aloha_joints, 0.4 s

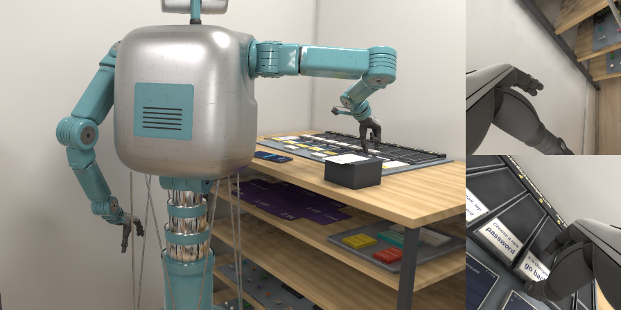R joints 93 82 -109 106 39 -60 80, 467 -522 871, -3 -10 -99, 80 -60 3, 26, tips 15 19 124, 15 74 125, 7 44 65. L joints -41 10 -4 77 17 17 -7, 100 270 532, 14 0 -99, -99 0 -14, 96, tips 15 12 123, 21 -106 124, 4 -106 125. Torso joints 290. Base. Camera -1183 -568 1200, 92 32 -22, 33 -94 1
[-0.712, 0.168, -0.073, 1.346, 0.295, 0.302, -0.117, 1.00, 0.015, 0.012, 0.123, 0.021, -0.106, 0.124, 0.004, -0.106, 0.125, 1.631, 1.433, -1.904, 1.847, 0.685, -1.047, 1.404, 0.27, 0.015, 0.019, 0.124, 0.015, 0.074, 0.125, 0.007, 0.044, 0.065, 0.290, 0.000, 0.000, 0.000]

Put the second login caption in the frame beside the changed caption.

[-0.712, 0.169, -0.073, 1.345, 0.295, 0.302, -0.117, 1.00, 0.015, 0.012, 0.123, 0.021, -0.106, 0.124, 0.004, -0.106, 0.125, 1.665, 1.459, -1.869, 1.924, 0.710, -1.144, 1.371, 0.27, 0.015, 0.019, 0.124, 0.015, 0.074, 0.125, 0.007, 0.044, 0.074, 0.290, 0.000, 0.000, 0.000]
